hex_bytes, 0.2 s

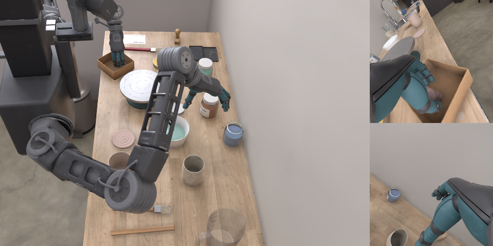R 121 839 782, 0 100 0, 99 0 17, 96, tips 15 -12 123, 21 106 124, 4 106 125, -13 107 122. L -244 1207 1384, 0 100 -1, -23 1 97, 46, tips 15 -16 124, 21 -77 126, 4 -77 125, -13 -77 122. Base. Camera 1249, 5 77 64, 100 -7 0

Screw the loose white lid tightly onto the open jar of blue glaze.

8008008008008008000008008008008008008008008008008008008008017FB6DA800800800859800800800800800800800800800800800800800800800
